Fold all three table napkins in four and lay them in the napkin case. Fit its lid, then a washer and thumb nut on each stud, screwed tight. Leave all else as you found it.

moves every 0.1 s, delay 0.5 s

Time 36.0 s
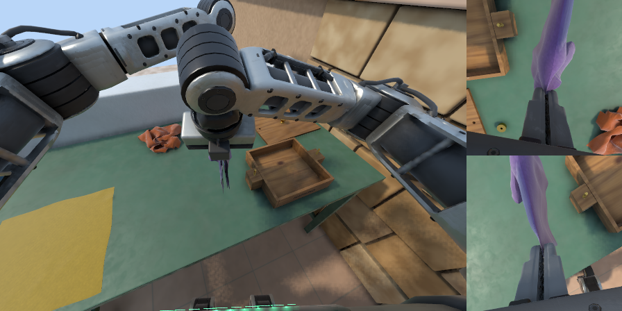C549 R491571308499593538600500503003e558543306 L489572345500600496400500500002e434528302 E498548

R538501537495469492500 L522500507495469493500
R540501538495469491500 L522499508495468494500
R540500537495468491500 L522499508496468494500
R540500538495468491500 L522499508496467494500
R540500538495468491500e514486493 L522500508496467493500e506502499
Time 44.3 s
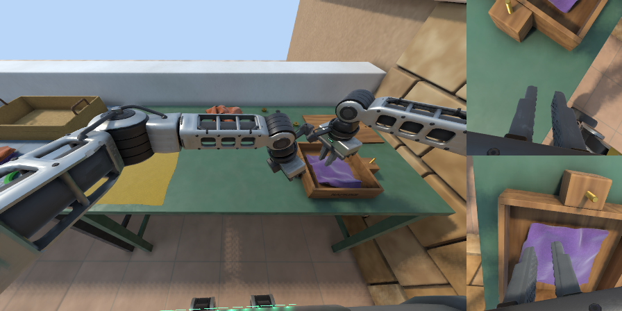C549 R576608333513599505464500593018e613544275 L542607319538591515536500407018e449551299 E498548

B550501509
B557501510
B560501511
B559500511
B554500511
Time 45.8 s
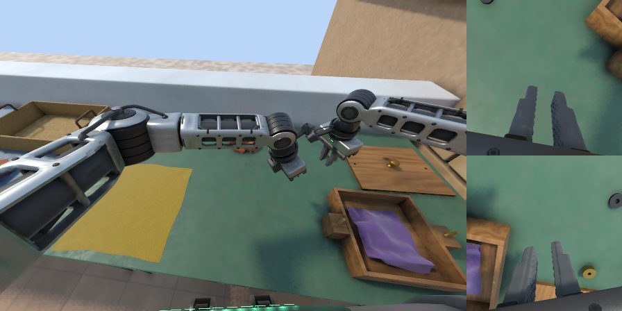C549 R576608332513599505464500593018e614543273 L542607319538591514536500407018e450551300 E498548

L500500500 E502500
E516500
E543500
E572500
E586500
E579500
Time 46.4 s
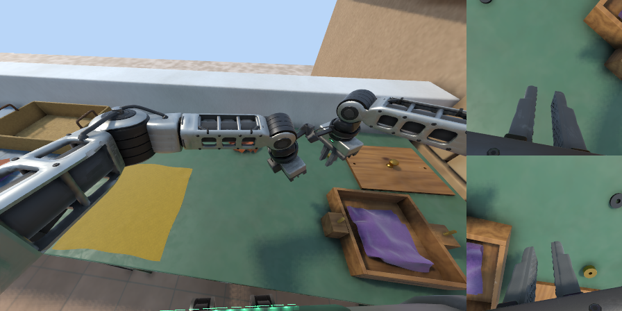C549 R576608332513599505464500593018e614543273 L542607319538591515536500407018e450551300 E498548

E552500
hold
hold
hold
hold
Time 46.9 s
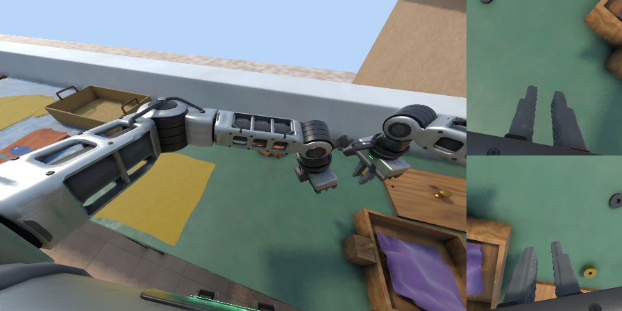C549 R604608305514599501492500600018e622543237 L567607302541591503507500400018e473551311 E515548

hold
hold
R495500501500501501536 L493500503500501501536
R489500503 L484500507
R479500505501502502500 L469500514501503502500
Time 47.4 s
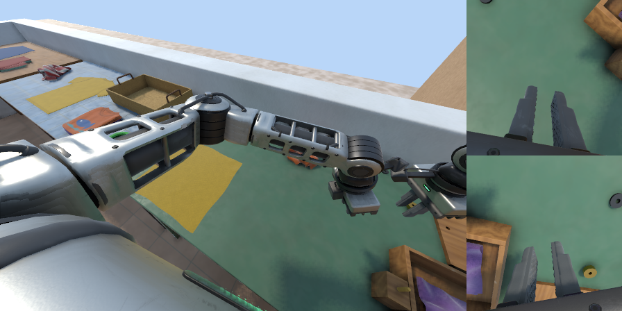C549 R613608290514599499506500600018e622543221 L576607292541591497494500400018e485551313 E523548

R469500507501504503500 L456501519501504503500
R459500509501505505500 L448501523501505504500
R453500511502505506500 L444501525501506505500e451492516
R450500512502506506500 L442501525501506505500e449488513
R449500512502506506500 L441501525502505505500
R450500512502506506500 L441501526502505505500
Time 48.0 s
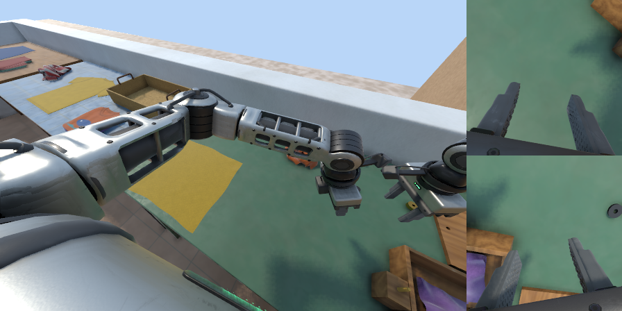C549 R604608292511599500509499600054e621545224 L563607297538592497490501401054e473551319 E523548

R450500512502506506500e488506525 L441501526501506505500
R450500512502506506500e486506526 L442501526501506505500
R450500512502506506500e484507526 L442501525501506506500
R450500511502506506500 L442501525501506506500
R451500512502506506500 L442501526502505505500
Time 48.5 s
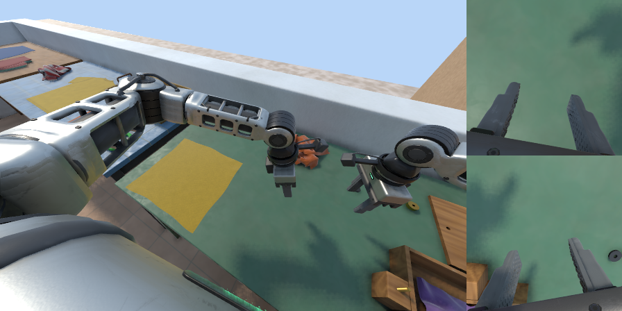C549 R580608298501600503519497598054e618548234 L535607310531595496481503402054e451547324 E523548

R450500512502506506500 L442501526502505505500
R450500512502506506500 L442500525501506505500
R450500512502505506500 L442500526501506505500
R451499512502505506500 L441501526502505505500
R451499512502506506500 L442501526502505505500e471492479
